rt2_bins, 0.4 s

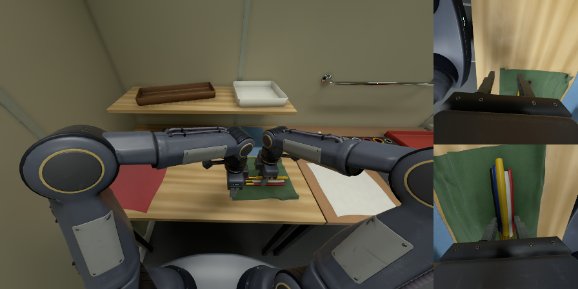R 414 -193 30, 0 0 -100, -100 0 0, 37. L 348 -58 71, 0 0 -100, 100 0 0, 49. Base. Head 0 42. Camera 56 -1 549, 74 0 -67, 0 -100 0

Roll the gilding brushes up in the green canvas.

0 128 128 131 128 128 128 154 128 128 128 128 128 128 149 128 128 128 128 128
